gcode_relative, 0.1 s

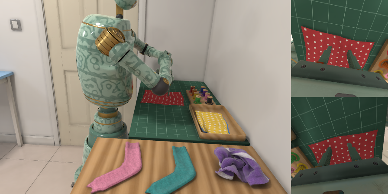R 346 69 67, 2 -1 -100, -100 6 -2, 50. L 352 265 61, 1 1 -100, 100 -7 1, 50. Base. Camera 270 -1186 521, -3 93 -36, 100 5 4

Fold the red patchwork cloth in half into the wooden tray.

T1 G91 G1 X-0.5 Y2.6 Z-1.3 A0.1 B0.3 C0.1 S50.1
T2 G91 G1 X-0.1 Y1.7 Z-0.1 A-0.3 B0.0 C0.1 S49.8
